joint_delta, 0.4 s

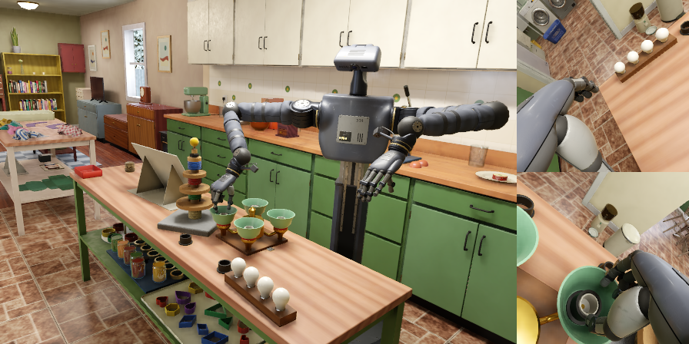R joints 64 89 -98 121 -153 53 -91, 420 -440 128, 1 0 -100, 89 -46 1, 28, tips 15 17 124, 15 77 125, 7 43 74, -10 40 65, -21 39 59. L joints 107 47 -107 104 83 -49 28, 573 142 317, 0 0 -100, -83 56 0, 96, tips 15 22 117, 21 -116 118, 4 -117 119, -12 -117 116, -28 -112 97. Torso joints 746. Base. Camera 1722 190 663, -91 -34 -26, -36 93 3

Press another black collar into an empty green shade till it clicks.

R537479552406615533435509t500494500i500505500m500500501r500500500l500500501 Lt501500500i500500500m500500500r500500500l500498498 B500500500
